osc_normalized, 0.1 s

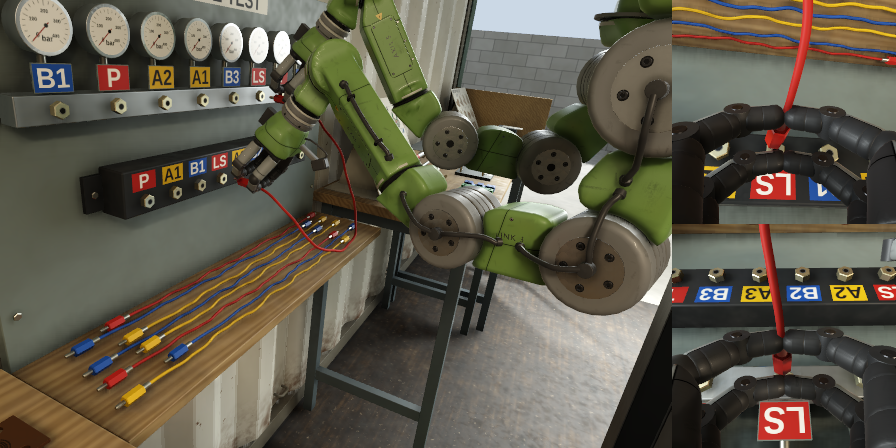R 657 -82 351, 55 1 -83, -2 100 0, 0, tips 18 -6 131, 18 7 131, -18 6 131, -18 -6 131. L 634 63 216, 56 5 -83, -9 100 0, 0, tips 19 7 131, 18 -7 131, -18 -5 131, -18 6 131. Base. Camera 176 708 452, 37 -86 -36, -90 -43 10

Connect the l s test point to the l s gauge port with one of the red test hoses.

[0.012, 0.000, 0.003, 0.005, 0.031, 0.000, 1.00, 0.000, 0.000, 0.000, 0.000, 0.000, 0.000, 0.000, 0.000, 0.000, 0.000, 0.000, 0.000, 0.012, 0.001, -0.003, -0.004, 0.014, 0.035, 1.00, 0.000, 0.000, 0.000, 0.000, 0.000, 0.000, 0.000, 0.000, 0.000, 0.000, 0.000, 0.000, 0.000, 0.000, 0.000]
